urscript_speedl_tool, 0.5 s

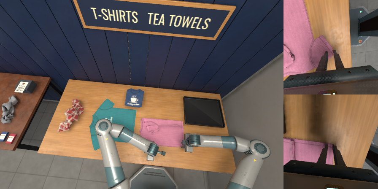R 387 1156 137, 0 100 0, -10 0 -99, 23. L 101 1156 81, 0 100 0, -9 0 -100, 23. Base. Camera 1970, 3 88 47, 100 -4 0

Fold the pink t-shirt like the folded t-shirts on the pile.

speedl(in_tool([0.000, -0.011, 0.000, -0.01, 0.00, 0.00]), a=5) # right
rq_move(222) # right
speedl(in_tool([0.000, -0.010, 0.000, 0.00, 0.00, 0.00]), a=5) # left
rq_move(224) # left
set_base([0.000, 0.000, 0.000])
